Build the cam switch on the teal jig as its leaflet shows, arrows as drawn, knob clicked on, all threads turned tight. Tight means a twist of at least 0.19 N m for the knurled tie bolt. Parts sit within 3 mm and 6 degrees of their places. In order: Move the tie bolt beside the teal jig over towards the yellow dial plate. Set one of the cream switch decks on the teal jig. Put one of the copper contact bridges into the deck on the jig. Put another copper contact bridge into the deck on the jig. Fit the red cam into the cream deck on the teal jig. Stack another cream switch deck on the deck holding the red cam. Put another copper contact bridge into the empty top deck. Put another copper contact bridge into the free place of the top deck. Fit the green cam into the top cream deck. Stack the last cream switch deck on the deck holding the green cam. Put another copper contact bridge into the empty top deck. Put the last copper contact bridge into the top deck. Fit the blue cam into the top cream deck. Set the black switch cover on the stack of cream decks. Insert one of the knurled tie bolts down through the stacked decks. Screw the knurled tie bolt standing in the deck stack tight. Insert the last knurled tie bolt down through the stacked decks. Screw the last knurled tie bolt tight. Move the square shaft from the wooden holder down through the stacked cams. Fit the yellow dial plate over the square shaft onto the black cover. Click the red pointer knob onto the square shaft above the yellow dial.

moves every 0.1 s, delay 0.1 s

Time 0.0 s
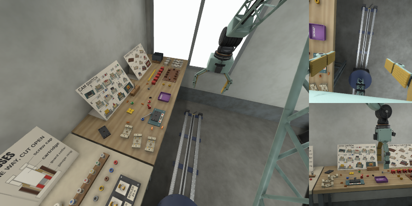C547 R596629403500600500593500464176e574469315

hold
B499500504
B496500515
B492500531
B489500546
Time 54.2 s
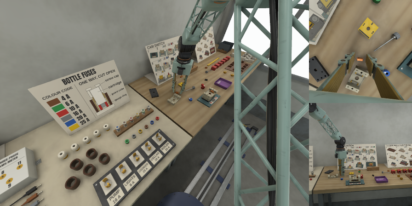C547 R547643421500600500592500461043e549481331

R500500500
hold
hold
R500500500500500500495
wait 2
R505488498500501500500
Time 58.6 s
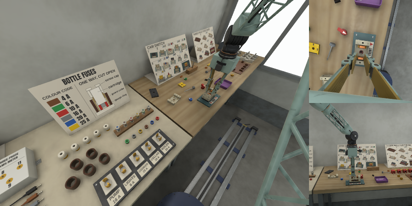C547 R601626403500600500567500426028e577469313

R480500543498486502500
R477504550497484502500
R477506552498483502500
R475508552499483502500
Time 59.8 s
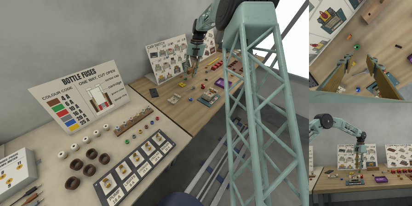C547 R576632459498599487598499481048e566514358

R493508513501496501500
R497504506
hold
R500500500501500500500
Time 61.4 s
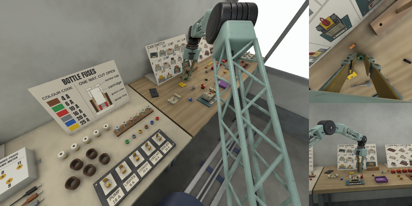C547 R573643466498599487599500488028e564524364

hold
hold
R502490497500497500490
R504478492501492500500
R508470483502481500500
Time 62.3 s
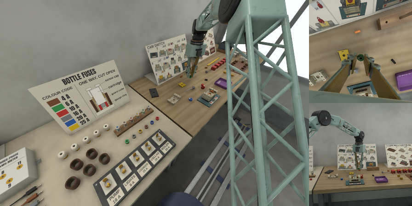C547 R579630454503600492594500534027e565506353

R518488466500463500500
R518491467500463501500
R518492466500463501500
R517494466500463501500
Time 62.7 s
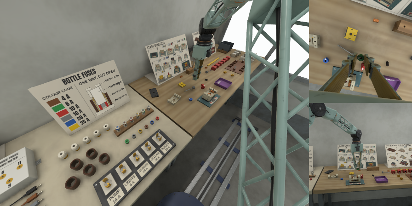C547 R586626439506600497562499578027e567490339

R518494467499463501500
R518496468499463502500
R517497469499464502500
R517498468499465502500
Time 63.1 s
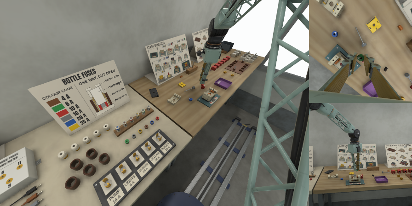C547 R593624425504600501512499599027e571479327

R517499469498465502500
R517500470498465501500
R516501472498467501500
R514502474498471501500
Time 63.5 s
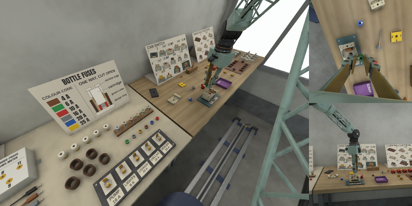C547 R600624412502600502461499592027e575472318

R512504479498476501500
R508508486498484500500
R505511492498491500500
R501513497499495500500
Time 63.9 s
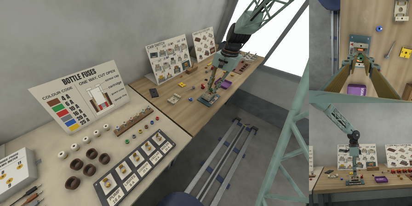C547 R604626404500600501435499576027e578469314

R500512499
R500507500
R500503500
hold
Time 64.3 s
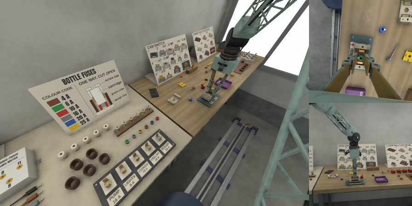C547 R605630404500600500433500574027e579471316

hold
R499503499500501500500
R499505499
R499505499
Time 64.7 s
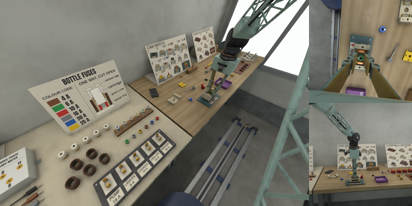C547 R604631404500600500434500575027e579471316

R500502500
hold
R501500501
R501501501
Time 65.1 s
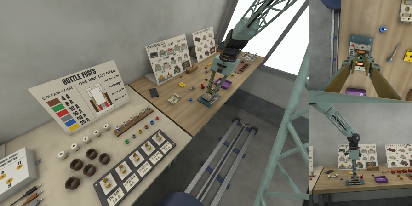C547 R604632403500600500434500575027e579471316

hold
R500502500
R499502499
hold
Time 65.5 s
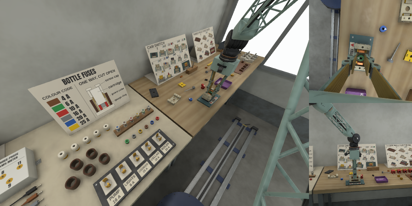C547 R605632404500600500434500575027e580472317

hold
R500502500
hold
R500500500
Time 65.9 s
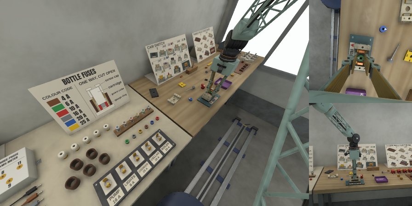C547 R604632404500600500434500575027e579472317

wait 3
R500500500500500500510
R500500500500500500507
hold
hold
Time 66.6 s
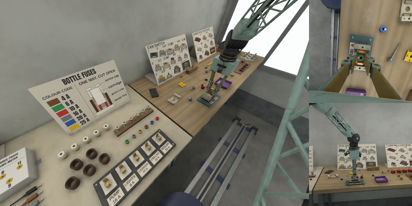C547 R604632404500600500434500575036e580472317

hold
R500493500
R499484500500501500540
R491481499500506500540
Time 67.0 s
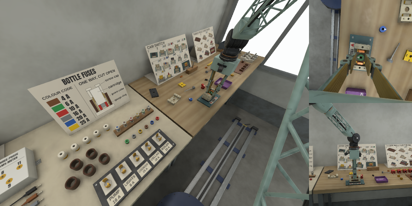C547 R604630403500600500434500575034e579471316

R480486499500512500540
R465492497500521500540
R454495496499529500540
R447499495499533500540
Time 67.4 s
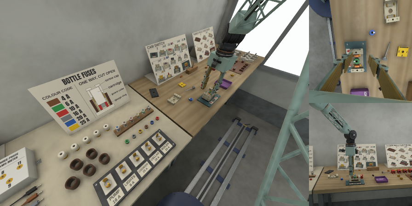C547 R594625403500600501453500588070e574468312

R446502495500533500540
R446503495500533501529
R445505495500534502500
R446507496500534502500
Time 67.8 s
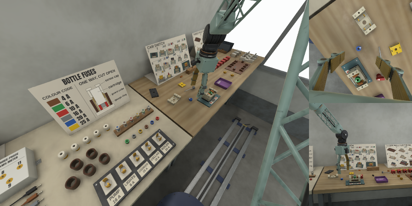C547 R571626401501600500501500600121e562465311

R447507495500533501500
R451508496499530502500
R456508496500527502500
R465508497500522502500
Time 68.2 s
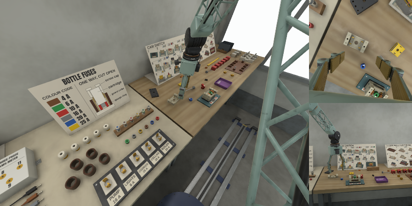C547 R549629399502600500546499589121e551465311

R471507497500517502500
R481507499500512502500
R488506499500507502500
R495504500500503501500
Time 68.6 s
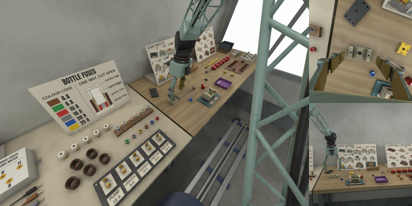C547 R538632399501600500566499575121e545466313

R499501500500501501500
hold
hold
R500510500
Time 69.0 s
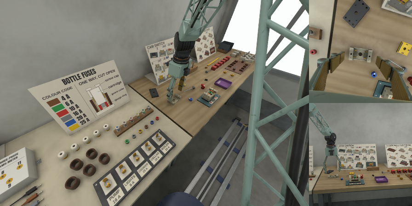C547 R538632399500600500567500574120e544466313

R501520500
R501524500
R500519500
R500513500
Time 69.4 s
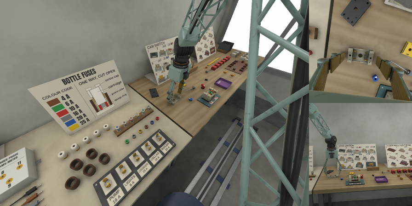C547 R538640398500600500567500574121e544469317

R500509500500500500476
R500504500
R500502500
R500501500
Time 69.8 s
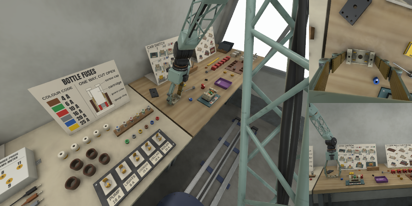C547 R538643399500600500567500574109e544471319

hold
R500500500500500500494
hold
hold
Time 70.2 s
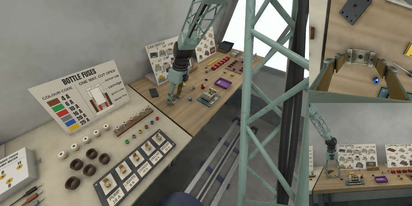C547 R538643399500600500567500574099e544471319

hold
R504489501
R510478501
R523471502500501500500
R535472504500502500500
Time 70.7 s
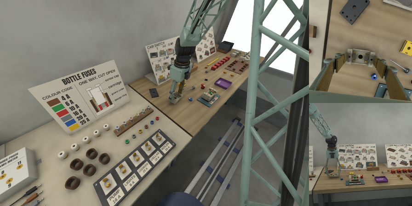C547 R541637399500600500567500574099e545469317

R544476504499502500500
R547480504500503500500
R548485505500503499500
R549487505
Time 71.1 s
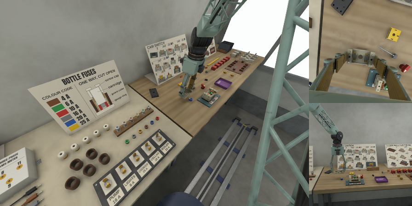C547 R559628400498600500570501572099e555465312

R549490505500502498500
R550492505500503498500
R550493505
R549496505500502498500
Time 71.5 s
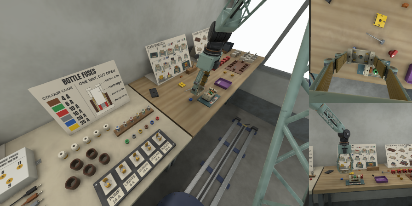C547 R580623402499600500572501569099e565465310

R546497504500502498500
R542499504500502498500
R533501504500502499500
R525505502
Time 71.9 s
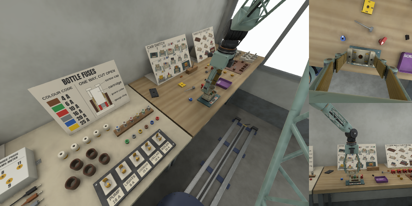C547 R599622404499600500574501567099e575467312

R514508502
R505508501
R500505500
hold
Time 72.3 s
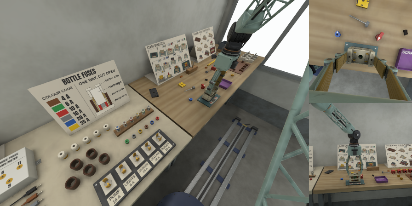C547 R604625404499600499574501567099e579469314

hold
hold
R500501500
R500503500
R500506500
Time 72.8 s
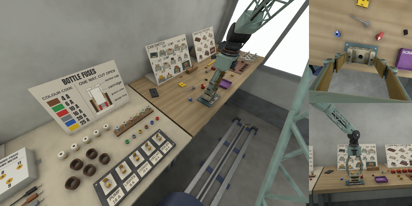C547 R604625404500600500574500567099e579469314

R500507500
R500505500
hold
hold
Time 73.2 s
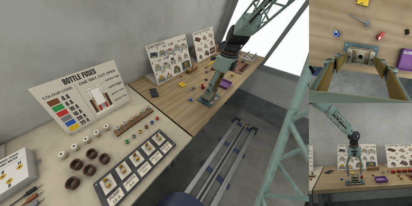C547 R604628404500600500574500567099e579470315

R500501500500500500500
hold
R500501500500500500510
hold
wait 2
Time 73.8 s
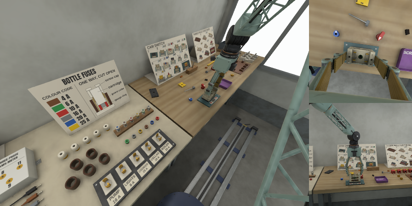C547 R604628404500600500574500567109e579470315

R499494500
R499483500
R498477502
R497480508
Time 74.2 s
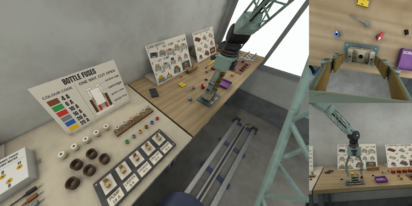C547 R604625404500600500574500567109e578469313

R490490519500500500460
R482498533500500500460
R476504543500500500460
R474508548500500500460
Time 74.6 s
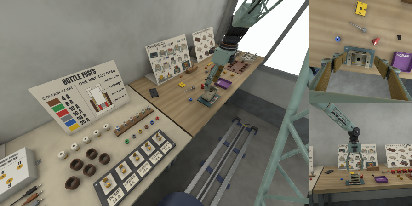C547 R600619412500600500574500567103e576470316

R474509548500500500460
R473510549501500500468
R473511549
R473512549
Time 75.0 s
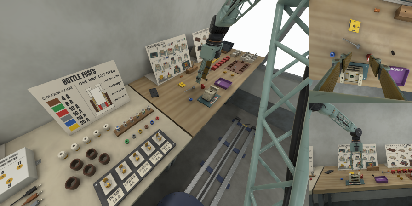C547 R589622432500600498575501567069e571482331

R474513548
R474514548
R474514548
R475515547
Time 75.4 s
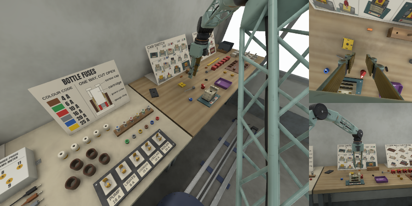C547 R578627452500600498575501567043e566497346

R478514541
R481513534
R487510525
R492509517
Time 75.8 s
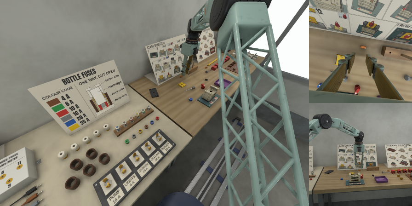C547 R569633469501600498574501567043e561514358

R496506509502501501500
R498503503
hold
hold
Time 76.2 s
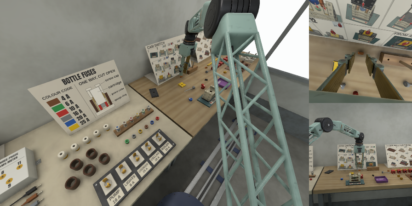C547 R566635474500600499575501566043e560519361

hold
R500508500
R500515500500501500500
R500518500
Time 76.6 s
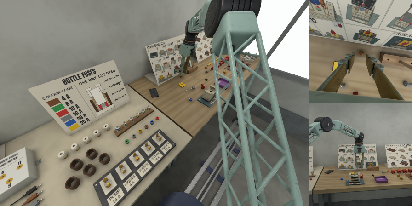C547 R567636474500600500575500566043e560518361

R500514500
R500510500
R500507500500500500477
R500503500
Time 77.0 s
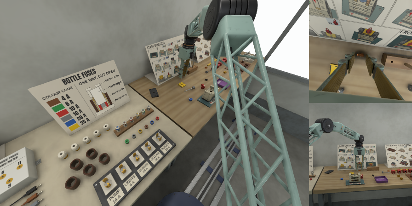C547 R567642474500600500576500565043e560520362

R500502500
hold
hold
hold
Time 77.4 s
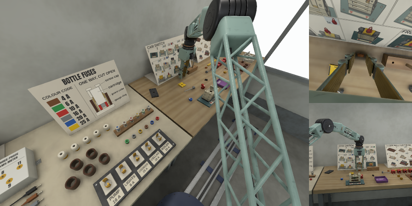C547 R567643474500600500576500565043e560521363

hold
hold
R500500500500500500495
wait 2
R503488496500503500500
